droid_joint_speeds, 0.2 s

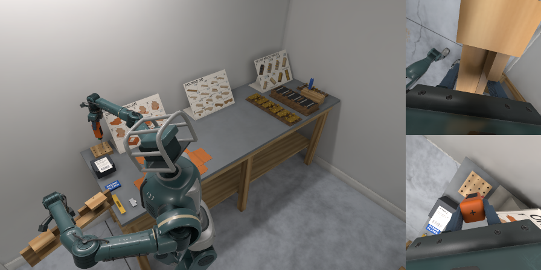R joints 92 78 -72 39 -102 92 161, 382 -751 236, 19 -8 -98, -36 -93 1, 42. L joints 99 3 -97 69 -80 88 -80, 497 -40 195, 0 1 -100, 56 -83 -1, 58. Torso joints 415. Base. Camera 102 766 1278, -21 -74 -64, -96 29 -2

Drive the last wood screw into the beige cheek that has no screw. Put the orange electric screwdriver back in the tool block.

[-0.01, -0.01, 0.00, -0.02, 0.01, -0.01, -0.01, 0.71, 0.00, -0.01, 0.00, -0.01, 0.00, 0.00, 0.00, 0.84, 0.000, 0.000, 0.000, 0.00]
